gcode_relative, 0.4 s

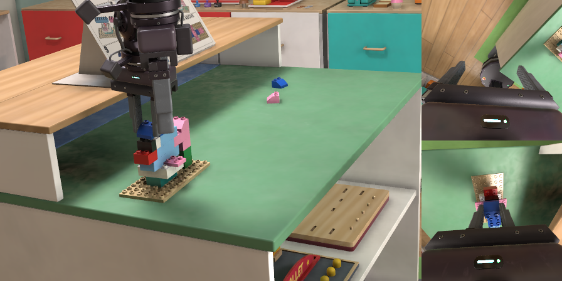R 609 -3 127, 7 -13 -99, 96 -26 10, 31. L 492 283 246, 0 0 -100, 26 -97 0, 110. Base. Camera 241 1167 519, 20 -92 -33, -98 -18 -8

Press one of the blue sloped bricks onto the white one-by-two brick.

T1 G91 G1 X1.1 Y-2.8 Z-2.7 A0.5 B-0.1 C0.0 S0.0
